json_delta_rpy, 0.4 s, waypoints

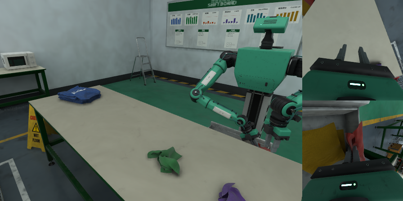R 347 147 719, 0 64 -77, -5 77 64, 4. L 686 239 957, -1 -1 -100, 74 68 -1, 39. Base. Camera 1563 296 1459, -67 -64 -37, -69 72 0

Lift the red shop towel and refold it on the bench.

{"right": {"position": {"x": 0.2, "y": -0.3, "z": -0.1}, "rotation": {"roll": -0.4, "pitch": -0.3, "yaw": 0.5}, "grip": 0.00}, "left": {"grip": 0.35}, "base": {"forward": 0.5, "left": 0.1, "turn_left": 0.0}}
